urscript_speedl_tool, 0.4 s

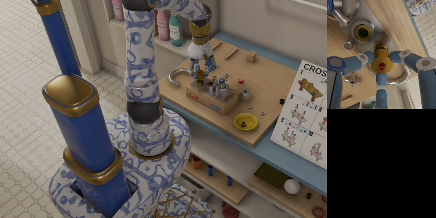R 44 921 1113, -4 100 1, -96 -4 28, 29, tips 0 -21 146, 19 12 146, -21 12 146. Base. Camera 1799, -7 70 71, 99 10 0

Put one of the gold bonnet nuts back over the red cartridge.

speedl(in_tool([0.001, -0.003, 0.042, 0.00, 0.00, 0.00]), a=5)
rq_move(230)
set_thumb([0.000, 0.000, 0.000])
set_index([0.000, 0.000, 0.000])
set_middle([0.000, 0.000, 0.000])
set_base([0.000, 0.000, 0.000])
